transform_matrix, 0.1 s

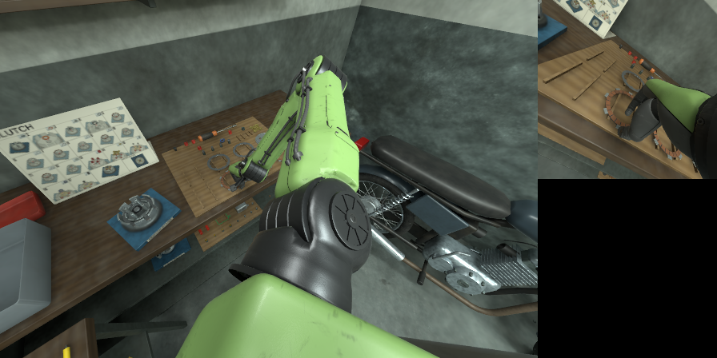R 380 -428 47, 7 -3 -100, 87 -48 8, 15, tips 15 26 124, 15 67 125, 7 43 75, -10 40 66. Base. Head -66 52. Camera 81 -69 652, 25 -56 -79, -91 -41 0
matrix: 0.486 0.871 0.073 0.380 0.874 -0.485 -0.035 -0.428 0.005 0.080 -0.997 0.047; gripper: 0.015; thumb: 0.015 0.026 0.124; index: 0.015 0.067 0.125; middle: 0.007 0.043 0.075; ring: -0.010 0.040 0.066
base: 0.000 0.000 0.000
head: -1.153 0.909

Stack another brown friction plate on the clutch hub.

matrix: 0.486 0.873 0.050 0.380 0.874 -0.485 -0.025 -0.428 0.002 0.056 -0.998 0.042; thumb: 0.015 0.026 0.125; index: 0.016 0.067 0.125; middle: 0.006 0.043 0.075; ring: -0.010 0.040 0.067
